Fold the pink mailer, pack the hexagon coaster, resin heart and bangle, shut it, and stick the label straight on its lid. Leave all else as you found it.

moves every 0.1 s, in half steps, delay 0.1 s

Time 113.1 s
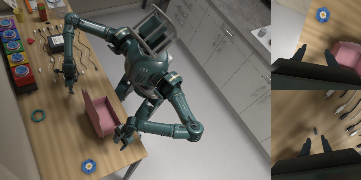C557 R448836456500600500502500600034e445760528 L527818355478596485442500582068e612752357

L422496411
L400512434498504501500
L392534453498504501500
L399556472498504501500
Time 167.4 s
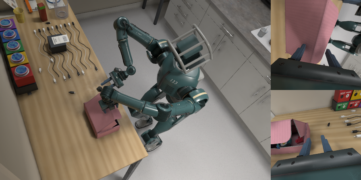C557 R499828456421545459450492586034e521761537 L515818412517598508587481546068e578765386

R480502533516492495500e512514567 L499506498493500513469
R462502571533486490500e527534631 L499512498484500528500
R452502594539482488500e544552653 L499516498478500537500e542458469
R450502595539478488500e553564639 L496518498476500544500
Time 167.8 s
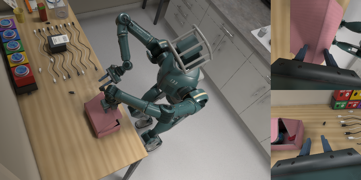C557 R494829466426555461444482581034e524765550 L514819411503600501589497546052e581762383

R447502598538478493500e557574618 L496520495475498545500
R447500600537478499500e556582594 L495516497476498544500
R443502603535476506500e560586583 L495514497480500536500
R442502607531476511500e563576567 L496512498484502528500
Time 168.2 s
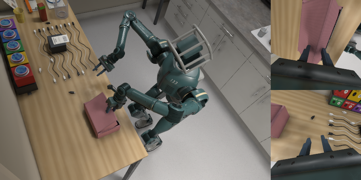C557 R483828488434567467432465564034e536780576 L514823411470594484583534544038e590753379

R442502607529478518500 L501516502487500523500
R442502604527478522500 L507520502489500521500
R442502601524476521500 L507524502489500519500
R442502601524476521500 L507524502490498516500
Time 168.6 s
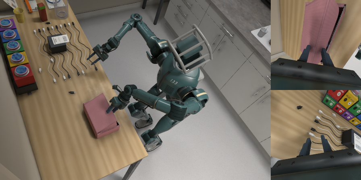C557 R470829512430565470429444543034e550794589 L514826411453585476576552539038e593748380

R443502603524478521500 L508520504498498504500
R442500604526478523500 L509518505507500489500
R442500601526476523500 L508512504
R442500601524476521500e517514505 L503506500503500495500
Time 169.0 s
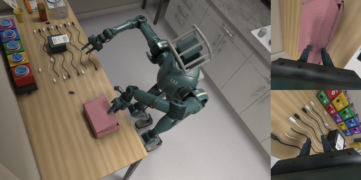C557 R458829535425559470434427520034e561801594 L516830412453585476575553539038e592748381

R443500603524476521500e506512501 L500502500
R444500600524476521500e503504500
R448500592524478521500e489500496 L500502500
R453500583520482520500
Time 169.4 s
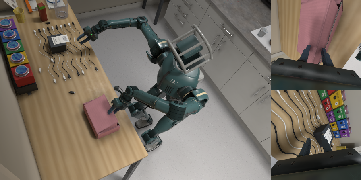C557 R447829557422554468445417495034e563803594 L516830412454585476576552540038e592749381

R462500565515486516500
R471500548511488511500
R484498525508492507500
R495500509
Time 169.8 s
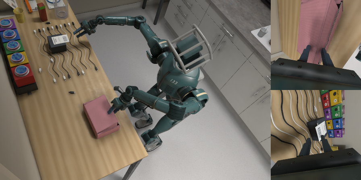C557 R440829571420549466454413481034e559802593 L516830412454585476576552540038e592749381

hold
hold
L508512504504500492510
L513520507508500484500
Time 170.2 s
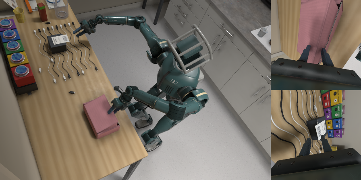C557 R440829571420549466455413480034e559801593 L516830412454586476576552540039e592749381

L512522506511500479500
L509518505516500472500
L508518504520500464500
L505518503522500457500
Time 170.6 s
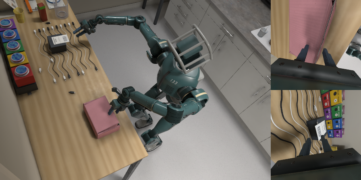C557 R440829571420549466455413480034e559801593 L519834414471594484584533544048e590753378

L504518502525500455500
L501516502525500457500
L501514502518500468500
L501512502511500481500
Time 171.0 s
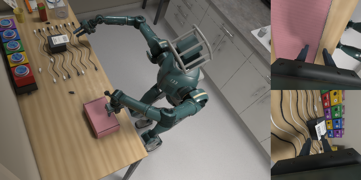C557 R440829571420549466455413480034e559801593 L520837414502600501588498547048e584764378

L500510500504502492500
L500508500
L500508500500500497500
hold
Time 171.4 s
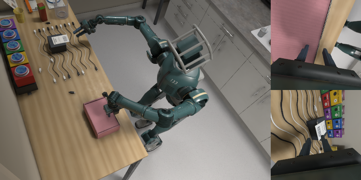C557 R440829571420549466455413480034e559801593 L520838414507600503588492546048e581767378

hold
L500478500500500500482
L500450497501494502500e512470503
L499434473503468508500
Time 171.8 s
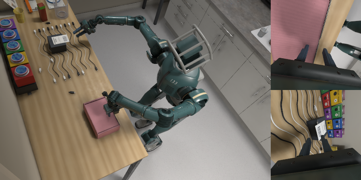C557 R440829571420549466455413480034e559801593 L520835414507600504588492547043e582766379

L502440448504440512500
L501454430507422515500
L501464423508414517500
L502468422506414518500
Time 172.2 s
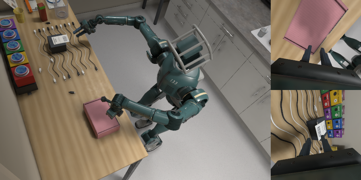C557 R440829571420549466455413480034e559801593 L519823402495600508558496581030e591759373

L501470423506416518500e559472472
L500474429505420516500e552472482
L501476436505430513500e543478487
L500482449504446512500e531490488
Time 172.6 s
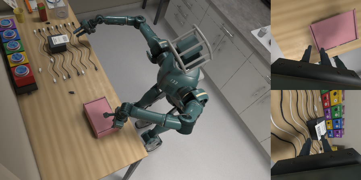C557 R440829571420549466455413480034e559801593 L519817386478597505502496600030e603753366

L500486462502460509500e522504486
L501494479501478504500e511508489
L501498494e503504495
hold
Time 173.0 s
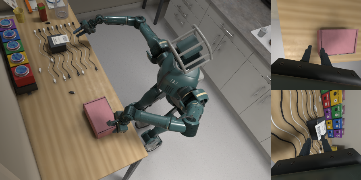C557 R440829571420549466455413480034e559802593 L519815379472596500477493597030e608753363

hold
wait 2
R474504493
R449508487502502499500
R445514485
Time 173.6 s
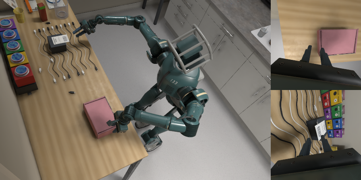C557 R438830571420549466455413481034e557800592 L520815379472596500478493597030e608753363

R453518486
R460520485e455482469 Le500500500
R468520485499500498500
R483516491
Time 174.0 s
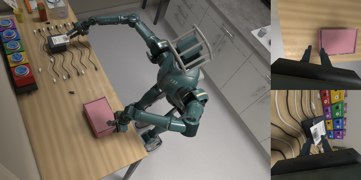C557 R427833567420550467454413480034e545793585 L520815379472596500478493597030e608753363

hold
hold
R500500500
hold
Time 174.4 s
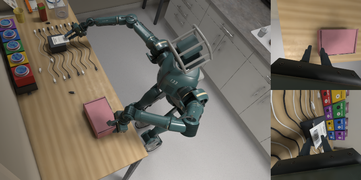C557 R425835566420550466454414480034e542792583 L520815379472596500478493597030e608753363

R500500500500500500466
hold
hold
hold
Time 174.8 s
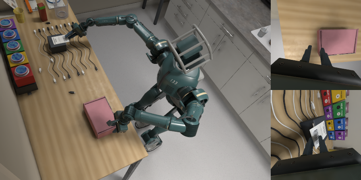C557 R424835566420550466454414480015e542792583 L519815379472596500478493597030e608753363

hold
hold
R501508502500500497500
R500504500
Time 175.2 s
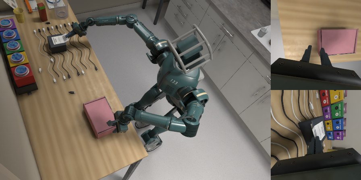C557 R424833566419549466455413480002e542792583 L520815379472596500478493597030e608753363

R497494500
R496486498
R492472496
R489464496
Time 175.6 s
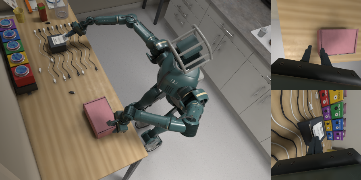C557 R424830566420550466454413480000e542792583 L520815379472596500478493597030e608753363

R488464494
R489462496
R490458497
R493458498
